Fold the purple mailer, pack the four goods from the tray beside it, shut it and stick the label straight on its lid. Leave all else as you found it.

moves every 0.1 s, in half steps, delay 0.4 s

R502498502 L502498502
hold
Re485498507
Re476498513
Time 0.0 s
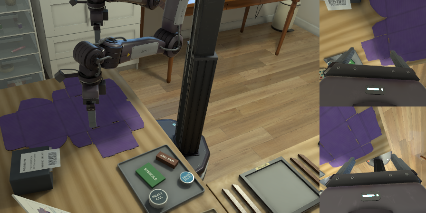C539 R446655548500600500485500599110e497633616 L457670444500600500485500599110e517634510

R501500504e478498511
Re485498505
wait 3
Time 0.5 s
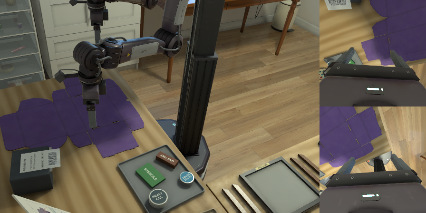C539 R446655548500600500485500599110e493632618 L457670444500600500485500599110e517634510

B498502506
B495507520
B490513537
B486517551
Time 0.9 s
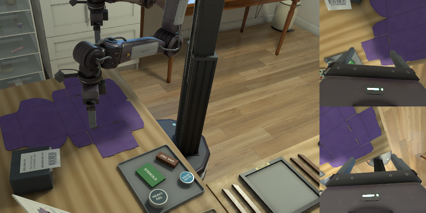C539 R446655548500600500485500599110e492632618 L457670444500600500485500599110e517634510

L507500496 B483520560
B482522564
B482521562
B484519556
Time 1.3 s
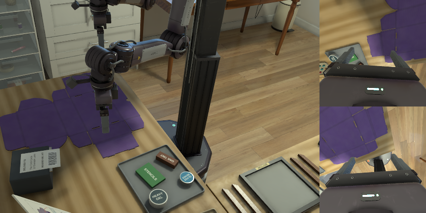C539 R451656538501600500477500597110e492632613 L471669436501600500477500597110e523634506

B487515544
B492510529
B497504513
hold
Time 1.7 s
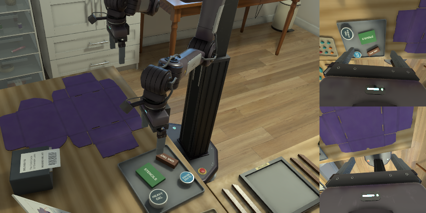C539 R471655514500600501459499591110e496632597 L510670417500600501459500591110e547634498

hold
hold
hold
hold
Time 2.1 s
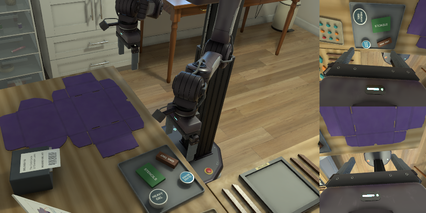C539 R480655506500600500452500588110e499632589 L526670413500600500452500588110e559634495

hold
hold
hold
hold
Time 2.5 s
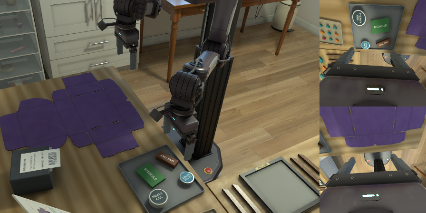C539 R479655507500600500452500588110e498632589 L525670413500600500452500588110e559634495

hold
L500498500
L495496497496504501500
L488494490490508500500
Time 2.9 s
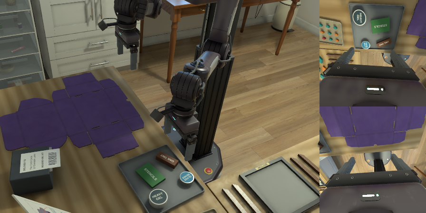C539 R479655507500600500452500588110e499632589 L525670413500600500452500588110e559634495

L481492485485510499500
L470488481482514500500e500498492
L459484478478518502500e498498490
L444482476474522505500e502498487
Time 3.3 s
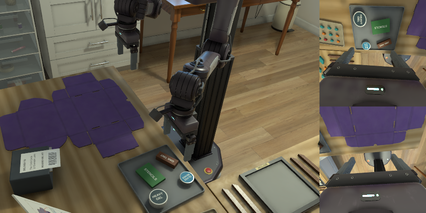C539 R479655507500600500452500588110e499632589 L524669412500600498454502589110e559634495

L429478479473526507500e505498483
L410474489472530512500e504496481
L390470501471536516500e504494477
L369466520474540523500e502492471
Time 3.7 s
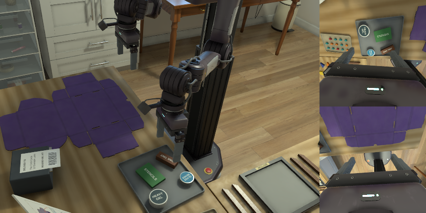C539 R479655507500600500452500588110e499632589 L514667406498598481467518593110e560634493

L350464548479544529500e499490464
L337466583488546533500e495486454
L344472610500546533500e490482447
L366480626512540528500e482476442
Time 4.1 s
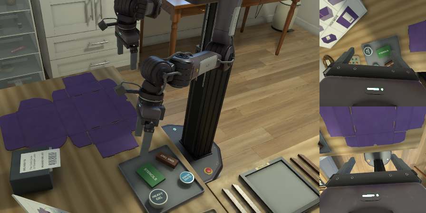C539 R479655507500600500452500588110e499632589 L494662405483592465486533593110e561633489

L393490629520532518500e476470440
L421498617524522509500e472464438
L444504601525514503500e470460439
L465512582526506495500e470456439
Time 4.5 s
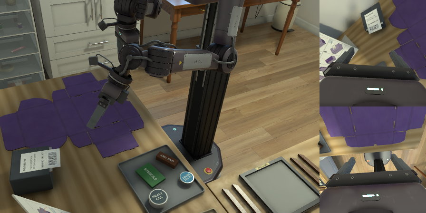C539 R479655507500600500452500588110e499632589 L459655424451582471509538592110e561630480

L486520562524500489500e470452441
L502528542522494486500e475450444
L519534525518486480500e480448449
L536538505516482477500e482446452
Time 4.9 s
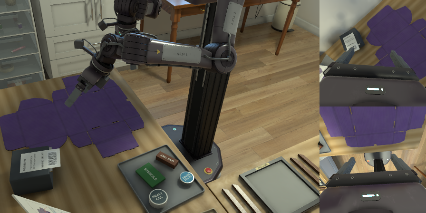C539 R479655507500600500452500588110e499632589 L443656448444582493521522595110e556623467

L547540489515478475500e486448458
L557538477513474473500e489450463
L562534465509470472500e491452467
L567530458507468472500e494454471
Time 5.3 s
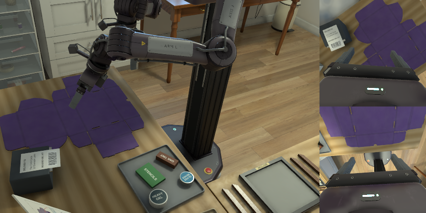C539 R479655507500600500452500588110e498632589 L445663456455589503515505599110e551612454

L568524454505468475500e499458476
L568518454504468477500e500462480
L567514456502468479500e500466482
L559510458500470482500e501472485
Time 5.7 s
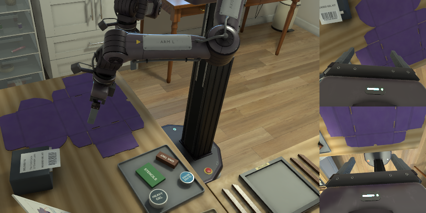C539 R479655507500600500452500588110e499632589 L458672449474596503494495600110e550601446

L552506463499474484500e500476490
L545504471499478486500e500480492
L535500479500484490500e499486494
L526500485499488494500e499490496
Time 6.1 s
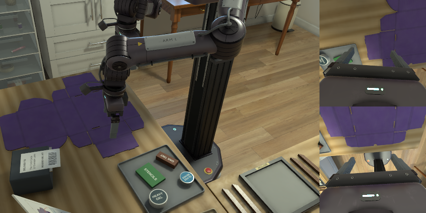C539 R479655507500600500452500588110e499632589 L474677437491600501466496594110e551591440

L515498493499492496500
hold
hold
hold
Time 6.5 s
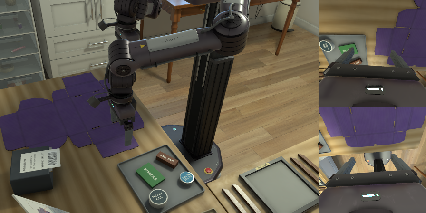C539 R479655507500600500452500588110e499632589 L481677432499600501454499589110e552587438

L500498502
hold
R496500501499500504500
R481504496498498511500
R461508489496498519500e476496501
R441510481492496530500e467494507
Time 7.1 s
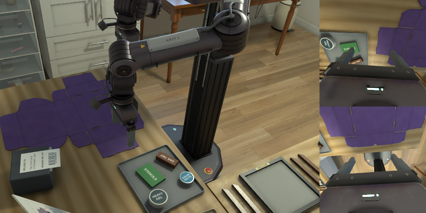C539 R479655507500600500452500588110e499632589 L483678431500600500452500588110e552587438

R426512474489492539500e453490511
R417514470486490542500e440486516
R412514466481486540500e431480520
R409516465481480536500e425472523
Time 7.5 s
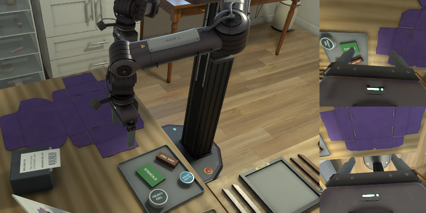C539 R474656505492600499452497587110e495632590 L483678431500600500452500588110e552587438

R413524472482476532500e421464526
R420534487484474522500e418458530
R424542509487474509500e421452534
R430550536495478495500e426444537
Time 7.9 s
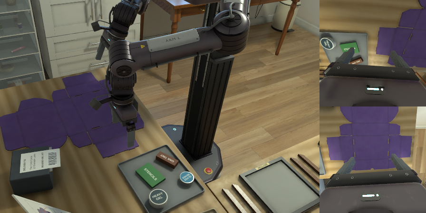C539 R456660498463592487447490584110e482629594 L482678431500600500452500588110e552587438

R434554568503484483500e432438538
R436552598509492476500e438436539
R443544623516502468500e447436539
R450530640521512463500e456438535
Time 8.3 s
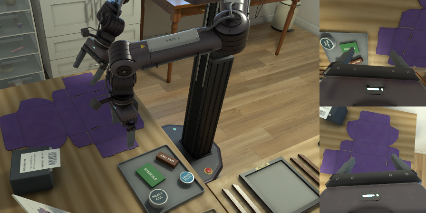C539 R436669495453582467432490572110e461616603 L482678431500600500452500588110e552587438

R458514647523522463500e463440532
R469500641522526467500e471446528
R478490627521526471500e478456523
R486484607519526474500e485464515
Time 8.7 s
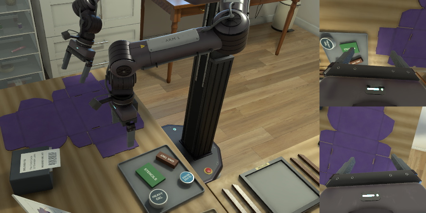C539 R423679514469591472428497569110e451605611 L482678431500600500452500588110e552587438

R494484581515522481500e489472508
R498486551510514488500e493482504
R501494524505508495500
R502498508
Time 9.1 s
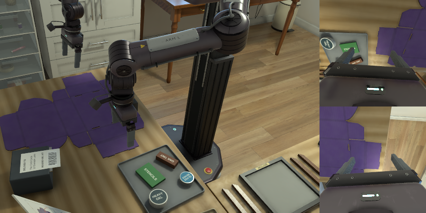C539 R415680545490599491442501581110e444593619 L482678431500600500452500588110e553587438

R504498501
hold
hold
hold
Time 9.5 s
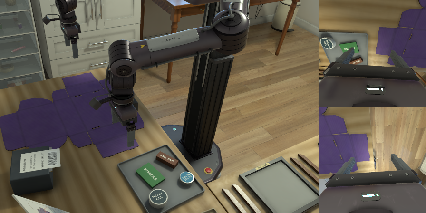C539 R414678557500600500452500588110e443589622 L482678431500600500452500588110e553587438

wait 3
R503502504 L502502502
R503514504e498516492 L502514502e494516501
R502532502e498534492 L503532504e494534501
R500542500e498544492 L500542502e494544501
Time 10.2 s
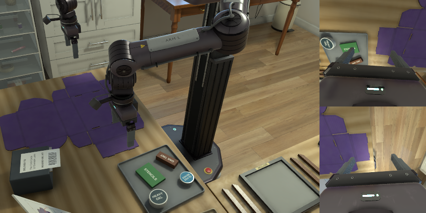C539 R414678557500600500452500588110e443589622 L482678431500600500452500588110e553587438

R500538500e499544494 L500540502e494544501
R502530502e499534494 L500530502e494536501
R503514504e499518494 L502512502e494518501
hold
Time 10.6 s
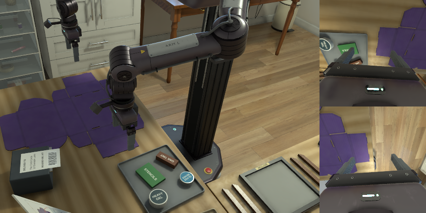C539 R414683557500600500452500588110e443593622 L483683431500600500452500588110e553590438

hold
hold
hold
R502508500500500498460 L501506504500500500460
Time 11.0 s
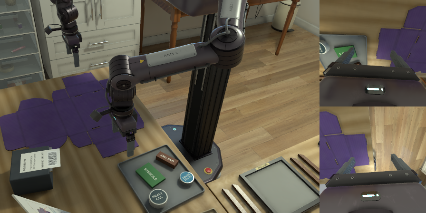C539 R414688557500600500452500588110e443600622 L482688431500600500452500588110e553597438

R504514501500500498460e496498489 L503514505498500500460
R504518501500500500460e496496489 L503520505498500500460
R504520501500500500460e498500488 L504522507
R504524501500498500460e500506488 L504522507500500500460
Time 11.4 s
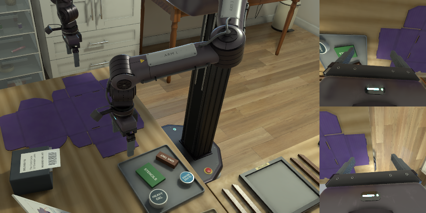C539 R414688557500600500452500588110e443600622 L482689431500600500452500588110e553597438

R504524499498498500460e502508489 L504522507500500502460
R504520499498500500460 L503518505500500502460
R504514501500500500462 L503514505500500500462
R504508501 L503508504
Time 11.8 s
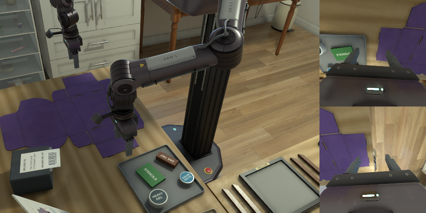C539 R415693557501600500452500588070e443600621 L483693432500600500452500588073e552599438

hold
hold
R500498502500500500486 L500496502500500500487
hold
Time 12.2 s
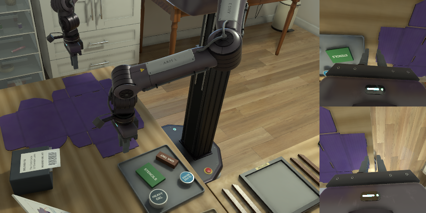C539 R415698557501600500452500588014e443601620 L483698433500600500452500588014e552601439

L500498502
R502498502
R502500502 L503502504
R502514502 L503514504
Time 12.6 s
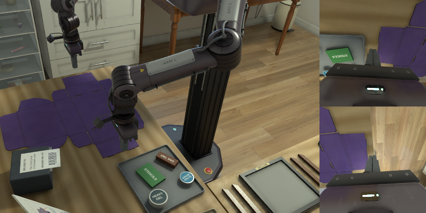C539 R415698557501600500452500588000e443601620 L483698433500600500452500588000e552601439

R502528502 L500526502
R502532502 L500532502
R502530500 L502530502
R502526502 L502526502
R502520502 L502520502
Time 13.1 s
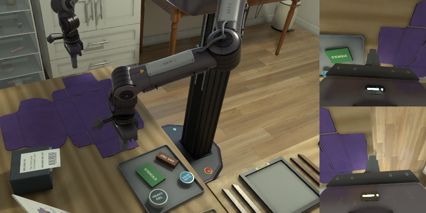C539 R415699557501600500452500588000e443602619 L483699433500600500452500588000e552601440

R502512502 L502510502
hold
hold
R502504502 L500504502
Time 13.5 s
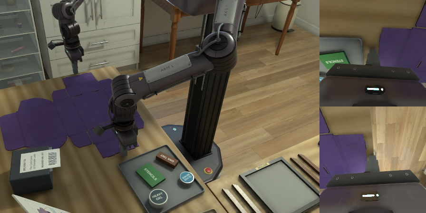C539 R415706557501600500452500587000e444605617 L483706433500600500452500588000e550604441

R504500499 L501500504
R507500493 L496500511
R509500486 L493498518
R512500487 L494498520
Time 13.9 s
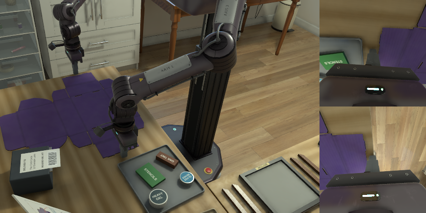C539 R416706557500600500452500588000e445605617 L483706433500600500452500588000e549604442

R511500494 L498498513
R520500508 L512498518
R533500524 L527498531
R549500541 L542500549
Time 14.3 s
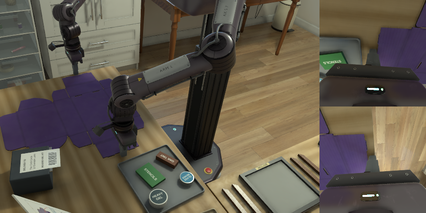C539 R416706555500600500452500588000e445605616 L482706435500600500452500588000e549605442

R559500553 L553500561
R567500560 L560500568
R567500562e516486562 L563500569502502500500
R567500560 L563500569
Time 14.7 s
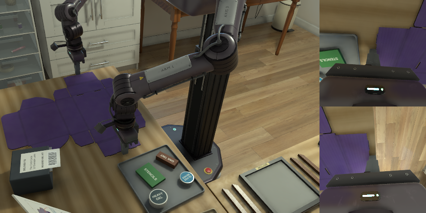C539 R419706557500600500452500588000e445605620 L484706438500600499452501588000e552605441

R567500558 L560500568
R559500552 L553500561e528492497
R549498543 L545500552
R539498531 L534500540
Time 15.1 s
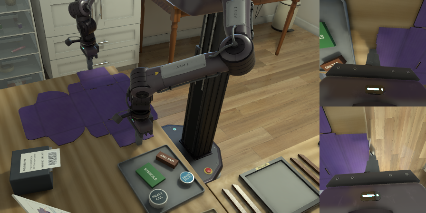C539 R432706570500600500452500588000e449603634 L497706451500600499452501588000e563604440

R529498523498500498540 L524498530
R512494518498500500540 L518494511502500502500
R499484515496498503540 L513484493505500505500
R496466509491492506540 L506468491512500510500
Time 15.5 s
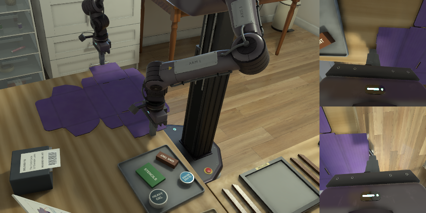C539 R445706583500600500452500588000e455599648 L510706464500600499452501588000e572602439

R500452500488486511540 L498452500517500515500
R506444489482484514540 L493444504522500520500
R512444477479480516540 L482442503525500524500
R524466458479478516540 L461456500525500524500
